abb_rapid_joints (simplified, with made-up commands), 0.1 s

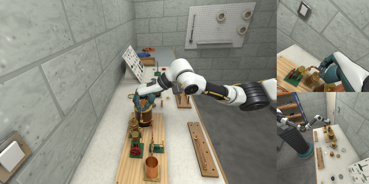R joints 37 37 76 15 -68 20, 592 -562 231, 21 -12 -97, 84 -48 24, 2, tips 15 38 124, 24 55 126, 6 55 125, -10 43 56, -22 42 51. Torso joints 450. Base. Camera 766 -142 592, -31 -80 -52, -92 40 -6
MoveAbsJ [37.3,36.9,76.5,14.7,-67.6,20.2], v10, fine, tool0;
g_MoveTo 2.0;
Set_thumb [14.9,37.8,124.0];
Set_index [23.7,54.5,125.6];
Set_middle [6.4,55.2,124.9];
Set_ring [-10.0,43.3,55.6];
Set_little [-21.9,41.9,50.7];
Set_torso [450.4];
Set_base [0.0,0.0,0.0];

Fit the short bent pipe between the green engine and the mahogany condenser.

MoveAbsJ [46.9,34.2,59.4,12.8,-59.3,13.2], v800, fine, tool0;
g_MoveTo 0.0;
Set_thumb [16.2,47.8,120.9];
Set_index [22.5,48.9,123.7];
Set_middle [6.0,50.3,122.8];
Set_ring [-10.1,43.5,55.5];
Set_little [-21.4,41.5,51.1];
Set_base [0.0,0.2,0.0];
